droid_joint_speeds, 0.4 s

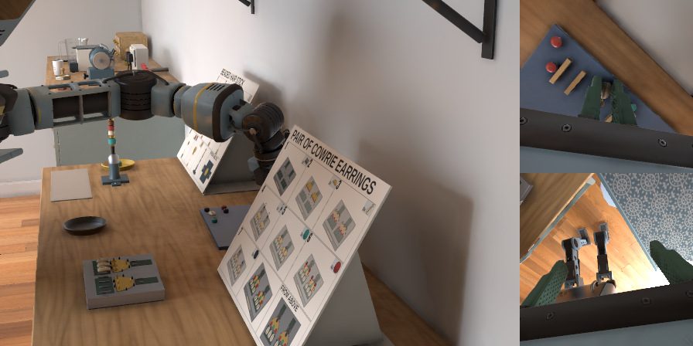R joints 149 52 -76 134 -50 102 -90, 289 -198 252, 0 0 -100, 0 -100 0, 110. L joints 125 52 -106 66 -97 76 -108, 627 504 23, 14 22 -97, 83 -55 0, 14. Torso joints 377. Base. Camera 982 -1059 530, -24 94 -26, 97 25 -2

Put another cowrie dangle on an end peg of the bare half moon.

[0.04, -0.01, 0.02, -0.02, 0.04, 0.02, 0.00, 0.00, 0.21, 0.02, -0.10, 0.10, 0.06, 0.10, 0.11, 0.91, -0.014, 0.000, 0.000, 0.000]
